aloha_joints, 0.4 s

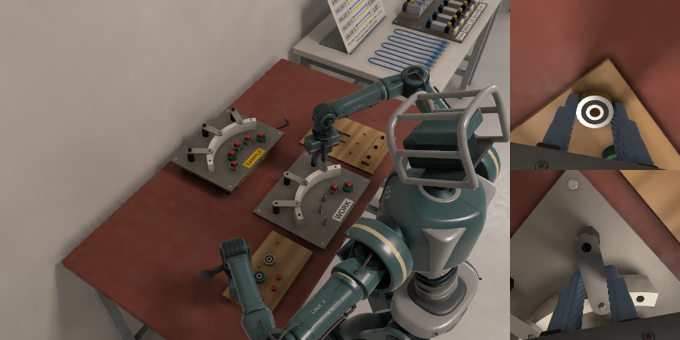R joints 103 28 -108 96 -79 77 -95, 468 -102 54, 0 0 -100, -34 -94 0, 23. L joints 97 95 -105 122 -95 83 -102, 318 421 15, 0 0 -100, 78 -63 0, 35. Torso joints 381. Base. Camera -215 813 1239, 51 -45 -74, -69 -72 -3
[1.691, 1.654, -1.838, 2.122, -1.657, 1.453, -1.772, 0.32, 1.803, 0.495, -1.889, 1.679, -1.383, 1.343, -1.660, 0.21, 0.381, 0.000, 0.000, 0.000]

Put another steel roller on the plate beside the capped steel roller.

[1.696, 1.656, -1.830, 2.126, -1.651, 1.464, -1.771, 0.00, 1.806, 0.497, -1.887, 1.681, -1.381, 1.347, -1.661, 0.35, 0.381, 0.000, 0.000, 0.000]
